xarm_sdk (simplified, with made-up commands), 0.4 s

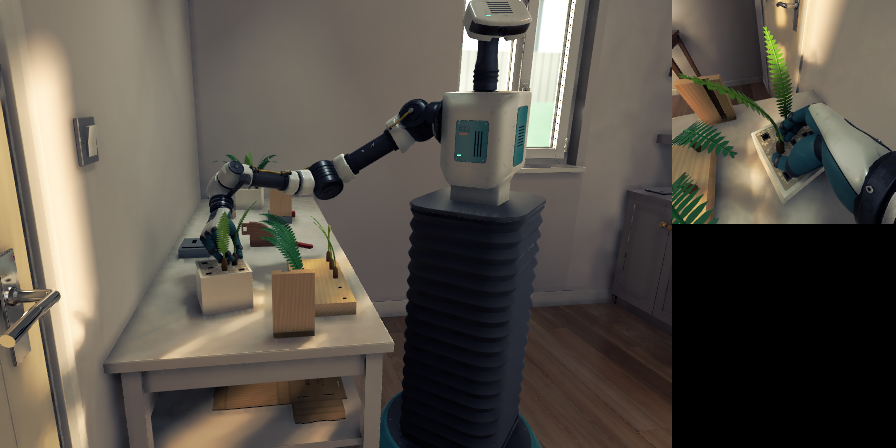R 527 -443 883, -5 57 -82, 99 14 4, 25, tips 15 27 124, 24 67 125, 6 68 126, -10 41 64, -22 40 58. Base. Camera 1282 418 1269, -79 -56 -26, -58 81 1
arm.set_servo_cartesian([526.7, -443.2, 883.5, 177.5, -34.5, 99.5])
arm.set_gripper_position(224)
arm.move_thumb(15.0, 26.8, 124.1)
arm.move_index(24.2, 66.6, 125.3)
arm.move_middle(6.4, 67.5, 125.7)
arm.move_ring(-9.8, 41.1, 64.2)
arm.move_little(-21.6, 39.6, 57.5)
base.move(0.0, 0.0, 0.0)

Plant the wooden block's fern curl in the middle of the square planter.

arm.set_servo_cartesian([529.2, -464.5, 916.0, 177.5, -34.5, 99.5])
arm.set_gripper_position(226)
arm.move_thumb(14.9, 26.6, 124.1)
arm.move_index(23.9, 67.3, 125.3)
arm.move_middle(6.3, 68.3, 125.7)
arm.move_ring(-9.8, 40.1, 65.2)
arm.move_little(-21.6, 39.6, 59.5)
base.move(0.0, -0.1, 0.0)
